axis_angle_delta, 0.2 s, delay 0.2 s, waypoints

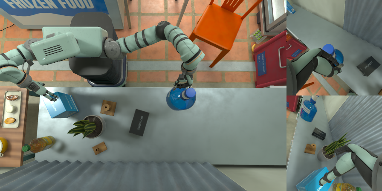R 400 -79 1098, -1 0 -100, 70 71 0, 81, tips 13 -10 103, 18 89 104, 4 90 105. L 369 565 1119, 21 -58 -79, -33 -80 50, 5, tips 14 -29 104, 18 -47 105, 4 -46 105. Base. Camera 520 406 1941, -12 -1 -99, -1 100 -1

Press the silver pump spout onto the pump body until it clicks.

right position: 0.0 -0.1 0.0; rotation: 0.85 -0.53 -0.03 0.1; thumb: 0.0 0.0 0.0; middle: 0.0 0.0 0.0
left position: -3.3 8.4 -1.4; rotation: -0.10 0.06 0.99 5.1; gripper: 0.0; thumb: 0.0 -1.4 -0.5; index: -0.1 0.8 -0.3; middle: 0.0 0.6 -0.3
base: 0.0 -0.1 0.0
